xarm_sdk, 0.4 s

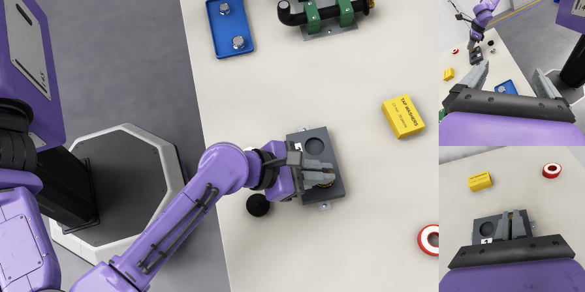R 584 -379 54, 81 -11 -58, -13 -99 1, 9. L 461 40 171, -33 -85 -42, -77 50 -40, 94. Camera 431 -621 881, -2 39 -92, 96 -27 -13
right.set_servo_cartesian([584.1, -379.2, 54.0, 179.5, -54.8, -7.1])
right.set_gripper_position(81)
left.set_servo_cartesian([460.9, 39.6, 171.1, -135.8, -54.6, -161.5])
left.set_gripper_position(850)

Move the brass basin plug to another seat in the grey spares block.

right.set_servo_cartesian([583.7, -379.2, 42.6, 179.6, -54.8, -7.2])
right.set_gripper_position(0)
left.set_servo_cartesian([460.6, 39.7, 171.3, -135.8, -54.6, -161.6])
